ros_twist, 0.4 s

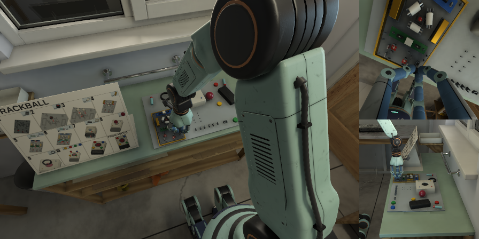R 390 75 52, -1 -1 -100, -1 -100 1, 4, tips 0 -17 147, 6 2 148, -6 2 148. Base. Head -17 57. Camera 46 189 698, 52 -16 -84, -30 -95 0

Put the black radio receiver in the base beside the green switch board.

twist: {linear: {x: 0.002, y: 0.000, z: -0.004}, angular: {x: 0.00, y: 0.00, z: -0.01}}
gripper: {position: 0.000}
thumb: {thumb_x: 0.000, thumb_y: 0.000, thumb_z: 0.000}
index: {index_x: 0.000, index_y: 0.000, index_z: 0.000}
middle: {middle_x: 0.000, middle_y: 0.000, middle_z: 0.000}
cmd_vel: {linear: {x: 0.000, y: 0.000}, angular: {z: 0.000}}
head: {pan: 0.00, tilt: 0.00}
